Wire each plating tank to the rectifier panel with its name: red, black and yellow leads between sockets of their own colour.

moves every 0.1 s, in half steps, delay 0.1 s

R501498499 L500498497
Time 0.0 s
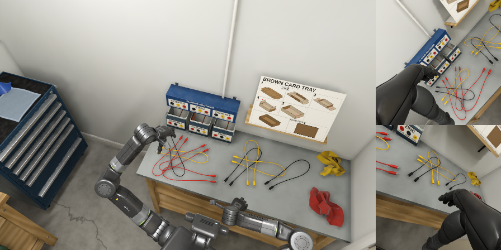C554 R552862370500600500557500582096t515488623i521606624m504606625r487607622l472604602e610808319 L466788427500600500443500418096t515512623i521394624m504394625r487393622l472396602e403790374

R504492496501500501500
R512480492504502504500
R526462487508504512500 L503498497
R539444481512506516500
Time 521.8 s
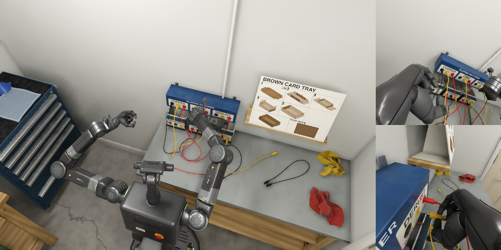C554 R542845501530586541591486461001t517534606i519556608m506545563r490543556l478542551e534802418 L420810479591542502502500400010t517471606i518435608m506457574r490460566l479461559e323835417

R507498507491498502500
R508500512491498502500
R508500512493498504500
R508500512
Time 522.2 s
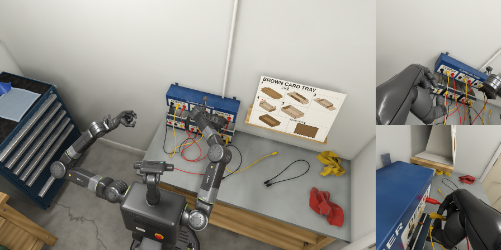C554 R543846503529588537592486463001t517534606i519556608m506545563r490543556l478542551e532803420 L420810479591542502502500400010t517471606i518435608m506457574r490460566l479461559e323835417

R507498510
R505498509
R505496509
hold
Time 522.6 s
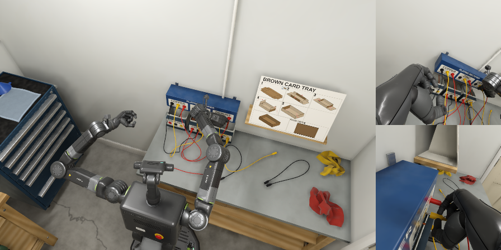C554 R544846505528589536592486463001t517534606i519556608m506545563r490543556l478542551e530805421 L420810479591542502502500400010t517471606i518435608m506457574r490460566l479461559e323835417

Ri502491495
Rt502510495i502490494
Rt502512494i502488493
Rt503514493i503487492
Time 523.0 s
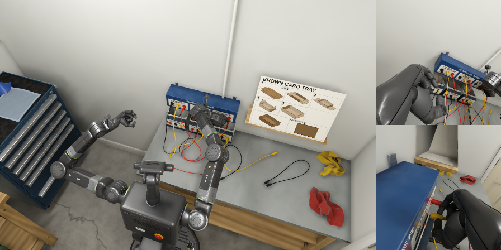C554 R544846505528589536592486463001t516535606i519556608m506545563r490543556l478542551e530806422 L420810479591542502502500400010t517471606i518435608m506457574r490460566l479461559e323835417

Rt504520488i504481487
R499498501t505523486i503479484
Rt505524485i505478484
R501496501
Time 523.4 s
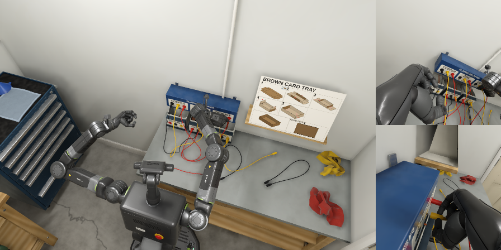C554 R544846506528589536592486463000t516535606i519556608m506545563r490543556l478542551e529806422 L420810479591542502502500400010t517471606i518435608m506457574r490460566l479461559e323835417

R503498506
R504498510
R505498514
R506498516
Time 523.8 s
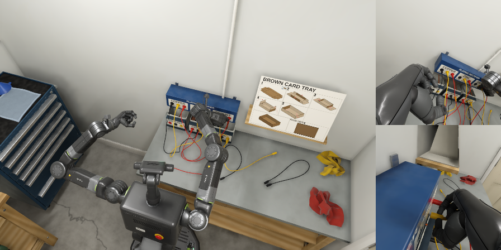C554 R544846507528589536592486463000t515536606i519556608m506545563r490543556l478542551e528806423 L420810479591542502502500400010t517471606i518435608m506457574r490460566l479461559e323835417

R509498519
R510500520
R509500522
R510500520
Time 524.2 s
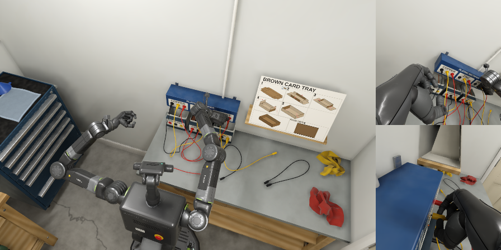C554 R545845508528589536592486463000t512536606i518557608m506545563r490543556l478542551e526808424 L420809478591542502502500400010t517471606i518435608m506457574r490460566l479461559e323835417

hold
hold
R508500512
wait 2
R507500507
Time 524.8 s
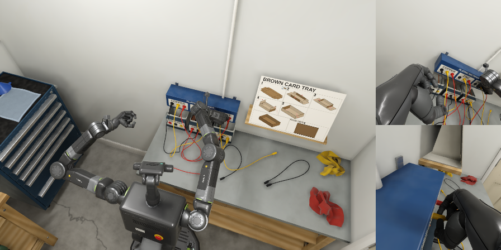C554 R545845509528589536592486463000t512536605i518557608m506545563r490543556l478542551e525809425 L420809478591542502502500400010t517471606i518435608m506457574r490460566l479461559e323835417

R505500503
R504500499
R502500496
R502500496
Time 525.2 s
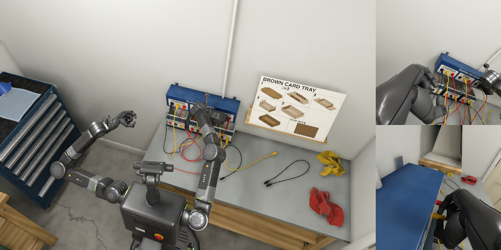C554 R545845509528589536592486463000t513536606i519556608m506545563r490543556l478542551e526808424 L420810479591542502502500400010t517471606i518435608m506457574r490460566l479461559e323835417

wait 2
Rt505518489i504482488
Rt502506497i501493497
Rt500499500i500500501
Rt500499500i500501500
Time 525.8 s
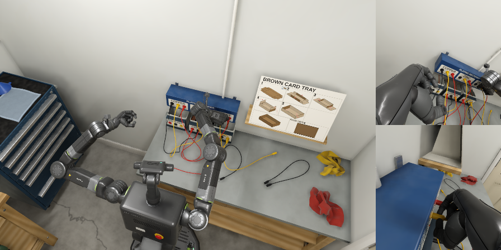C554 R545845509528589536592486463000t513536606i518556608m506545563r490543556l478542551e527808424 L420810479591542502502500400010t517471606i518435608m506457574r490460566l479461559e323835417

Rt500498500i500502500
Rt500498499i500502499
Rt501494500i500507499m500500502r500499501l500499501
Rt503493501i499507499m500499506r500499502
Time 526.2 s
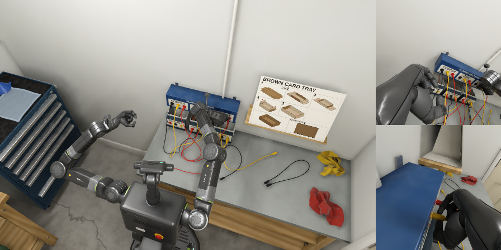C554 R545846509528589536592486463004t513533605i518559608m506545563r490543556l478542551e527808424 L420810479591542502502500400010t517471606i518435608m506457574r490460566l479461559e323835417

Rt503495501m500498507r500498506l501498505
Rt503500500m500499507r500499504l501499504
Rt502502500m500500506r500497505
R502492493r500498504l501499503
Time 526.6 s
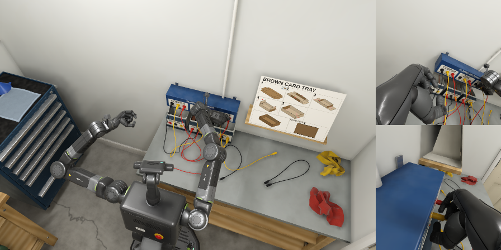C554 R544846509528589536592486463011t516528606i518564607m506543571r490541561l479540555e527808424 L420810479591542502502500400010t517471606i518435608m506457574r490460566l479461559e323835417

R498484489
R494472481m500500501l500499503
R489468472i500499500r500501501
R483470451r500501501
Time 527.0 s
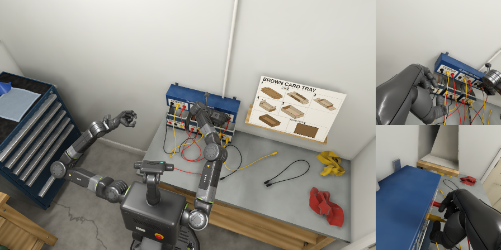C554 R544842507528589536592486463011t517529606i517566608m506543574r491539564l479539558e527806423 L420810479591542502502500400010t517471606i518435608m506457574r490460566l479461559e323835417

R478476428
R474480408r499501501
R474482402
R474484408e531456451
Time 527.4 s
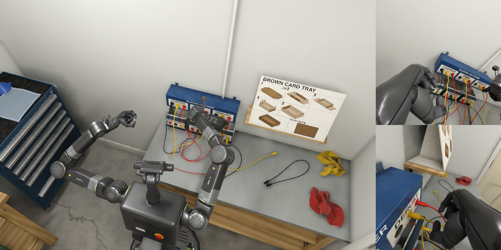C554 R539838493528589537592486463010t517529606i518565608m506543574r490540566l478539559e535798415 L420810479591542502502500400010t517471606i518435608m506457574r490460566l479461559e323835417

R479486422e512454454
R483490442e499458463
R489492461e494470476
R497494479
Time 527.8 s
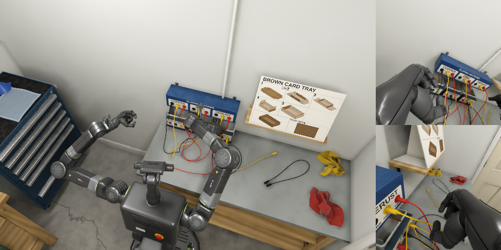C554 R535836480528589537592486463010t517529606i518565608m506543574r490540566l478539559e539789406 L420810479591542502502500400010t517471606i518435608m506457574r490460566l479461559e323836417

R502498490
hold
hold
R500498497
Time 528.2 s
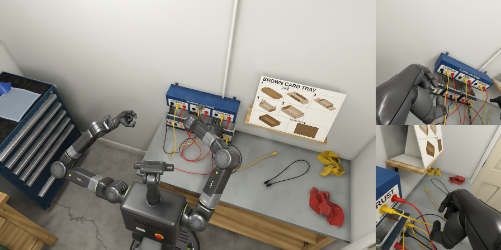C554 R535836478528589536592486463010t517529606i518565608m506543574r490540566l478539559e539787404 L420810479591542502502500400010t517471606i518435608m506457574r490460566l479461559e323836417

B500496500
B501484499
B503471498
B504465498
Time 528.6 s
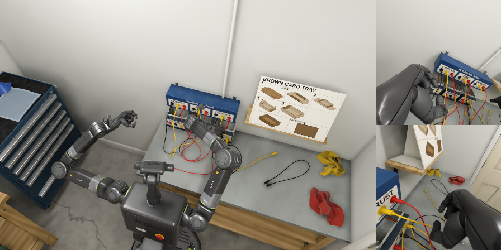C554 R537835477529589536592485463010t517529606i518565608m506543574r490540566l478539559e541787404 L422810478591542502502499400010t517471606i518435608m506457574r490460566l479461559e326836417

B503471498
hold
hold
hold
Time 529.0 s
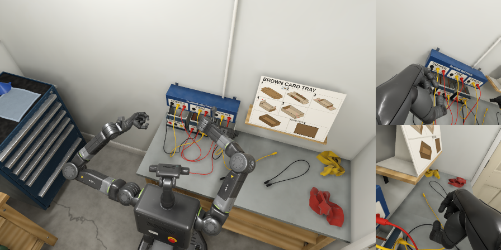C554 R552836474527589536592487463010t517529606i518565608m506543574r490540566l478539559e553787401 L438809475590543501502500400010t517471606i518435608m506457574r490460566l479461560e337836415

hold
hold
hold
hold
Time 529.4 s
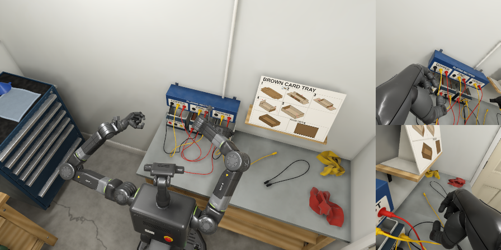C554 R547835475528589536592486463010t517529606i518565608m506543574r490540566l478539559e551787401 L433810476591542501502499400010t517471606i518435608m506457574r490460566l479461559e336836415

hold
hold
hold
hold
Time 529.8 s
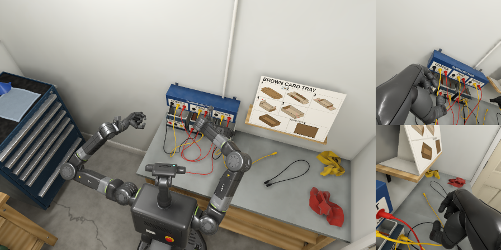C554 R548835474528589536592486463010t517529606i518565608m506543574r490540566l478539559e552787401 L433810476591542501502500400010t517471606i518435608m506457574r490460566l479461559e337836415

R512508492
R520522490503504500500
R533540483504506502500
R545556478504508502500
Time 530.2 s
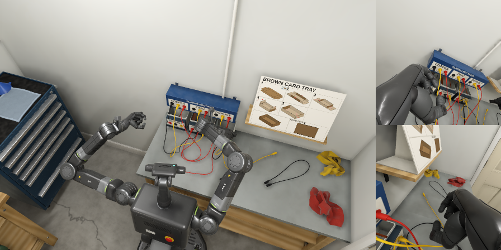C554 R550838473529589536591486461010t517529606i518565608m506543574r490540566l478539559e553788400 L434810476591542501502500400010t517471606i518435608m506457574r490460566l479461559e337836415

R561576472504510502500
R574592469507514502500
R580600466508514500500
R584600465508514500500
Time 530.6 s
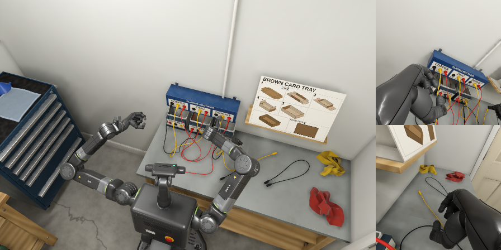C554 R562854468530588537588489454010t517529606i518565608m506543574r490540566l478539559e562793399 L434810476591542501502500400010t517471606i518435608m506457574r490460566l479461559e337836415

R587598468508516500500
R594594472510518502500e547546487
R602584481510518502500e553560484
R611576489508518500500e564580478
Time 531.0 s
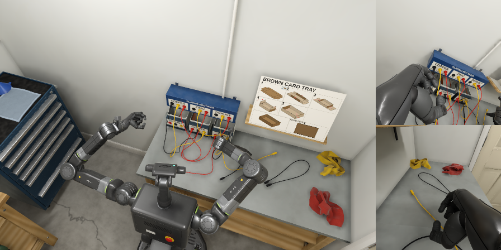C554 R579873463534585539583492445010t517529606i518565608m506543574r490540566l478539559e573802396 L434810476591542501502500400010t517471606i518435608m506457574r490460566l479461559e337836415

R619566498510518499500e559586479
R621554507510518499500e546580483 Le499500501
R624540518511520498500e527564492
R626532527510520499500e515564505
